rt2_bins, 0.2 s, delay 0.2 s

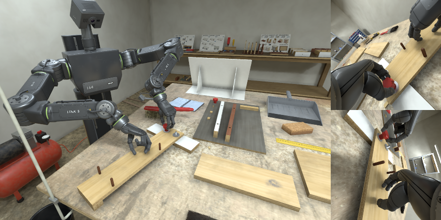R 615 -44 45, 42 -18 -89, 42 91 2, 28, tips 12 19 104, 20 60 105, 6 60 105, -8 34 56, -18 33 50. L 553 133 61, 0 0 -100, -100 -5 0, 22, tips 13 -21 104, 20 -56 105, 4 -55 105, -8 -34 48, -18 -34 44. Base. Camera 1089 -268 476, -72 53 -45, 61 79 -3

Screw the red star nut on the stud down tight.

0 128 128 128 128 128 128 159 128 128 128 128 128 128 128 128 128 128 128 128 128 128 128 127 128 128 128 130 72 242 126 128 127 128 128 128 128 128 128 128 128 128 128 128 128 128 128 128
